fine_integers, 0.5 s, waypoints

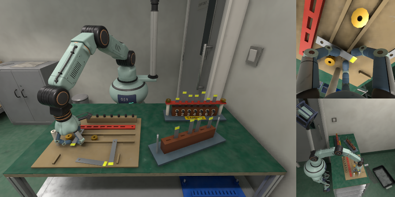R 567 -177 20, -13 0 -99, 99 0 -13, 31, tips 0 -23 133, 20 12 133, -20 12 133. Base. Camera 1040 156 493, -88 1 -47, 1 100 0
56685,-17721,1960,-21552,-21498,1423,3102,0,-2333,13265,2030,1169,13254,-2049,1205,13297,0,0,0

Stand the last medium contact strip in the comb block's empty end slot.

56688,-17723,1995,-21564,-21538,1424,1920,0,-1733,13265,1534,902,13256,-1439,825,13301,-16,28,0
